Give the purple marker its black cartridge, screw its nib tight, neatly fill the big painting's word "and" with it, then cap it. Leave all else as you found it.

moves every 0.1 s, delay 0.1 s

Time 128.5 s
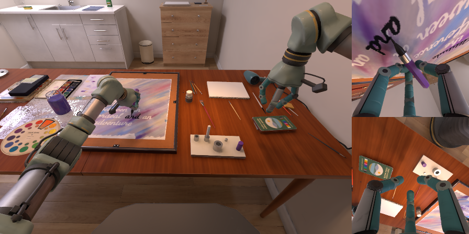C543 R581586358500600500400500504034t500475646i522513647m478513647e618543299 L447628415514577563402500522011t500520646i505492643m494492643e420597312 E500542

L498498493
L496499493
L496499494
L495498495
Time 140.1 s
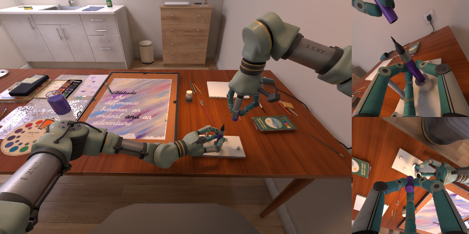C543 R550590352501600500400501505014t500484646i512507646m487508646e606546310 L542621354591504541541501409010t500520646i505492643m494492642e427587318 E500542

R482505500
R493506499
R498506499i484490490m516487489 Lt501477488m514512488
R499505499
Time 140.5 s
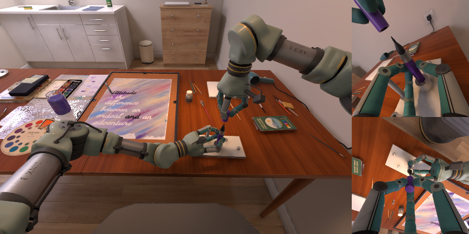C543 R543592353500600500400500505014t500484646i512507646m487508646e600547314 L542621354591504541541501409010t500520646i505492643m494492642e427586318 E500542

R500503499
Lt501477488i484515486m514512489
R500500499 Lt501477488
Lt501477488
Lt501477488
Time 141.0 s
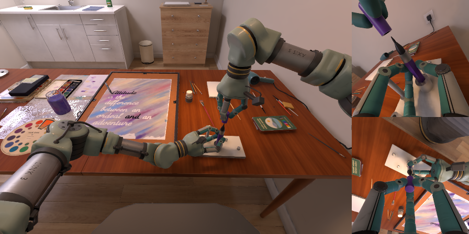C543 R543593353500600500400500505014t500484646i512506646m487507646e600548314 L542621354591504541541501409010t500520646i505492643m494492642e427586318 E500542

Lt501477488
Lt501477488m513512489
Lt501477488
Lt501477488
R500500498t500522488i476485482m525484481 Lt501477488
R501502498t500527483i470482475m530481474 Lt501477488
R501505498m531480474 Lt501477488
R501507498 Lt501477488
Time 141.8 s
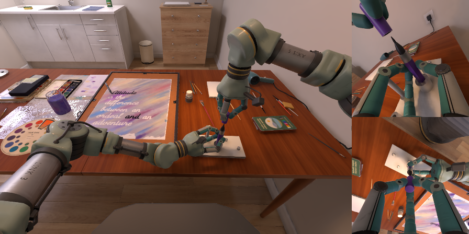C543 R543593353500600500400500505013t500485646i512506646m487507646e600548314 L542621354591504541541501409010t500520646i505492643m494492642e427587318 E500542

R500511498m530481475 Lt501477488
R500514499 Lt501477488m513512490
R499516499 Lt501477488
R499515499 Lt501477488
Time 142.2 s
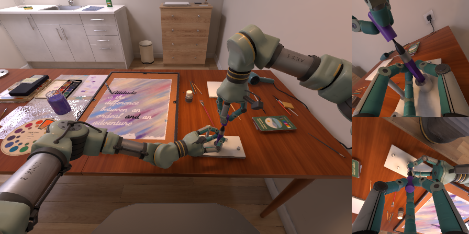C543 R544597352500600500400500505013t500485646i512506646m488507645e601551314 L542621354591504541541501409010t500520646i505492643m494492642e427587318 E500542

R499513499 Lt501477488
R500510499 Lt501477488
R500508499 Lt501477488
R500507499 Lt501477488
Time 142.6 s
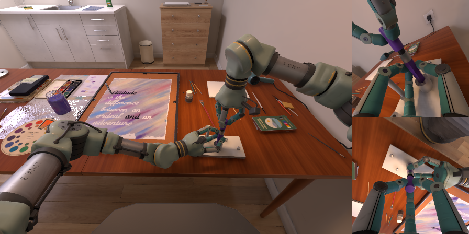C543 R544602352500600500400500505013t500485645i512506646m488507645e601554314 L542621354591504541541501409010t500520646i505492643m494492642e427586318 E500542

R500507499 Lt501477488
R500508499 Lt501477488
R500509499 Lt501477488
R500511499 Lt501477488
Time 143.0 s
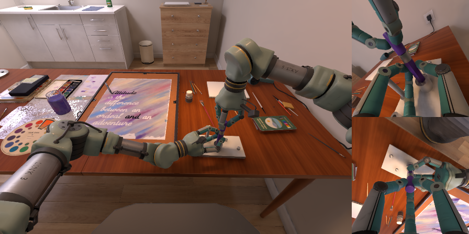C543 R544603353500600500400500505012t500485645i512506646m488507645e601555314 L542621354591504541541501409010t500520646i505492643m494492642e427587318 E500542

R500512499 Lt501477488
R500513499 Lt501477487i484515486
R500514499i468483474m531482475 Lt501477487
Lt501477487
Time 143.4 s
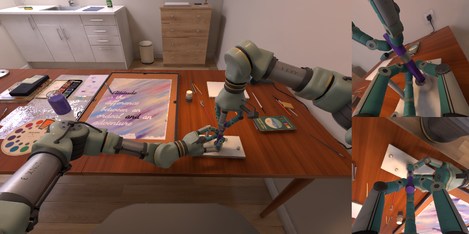C542 R544604353500600501400500505012t500485645i512506645m488507645e601556314 L542622354591504541541501409010t500520646i505492643m494492642e428587319 E500542

Lt501477488
Lt501477488
Lt501477488
Lt501477488
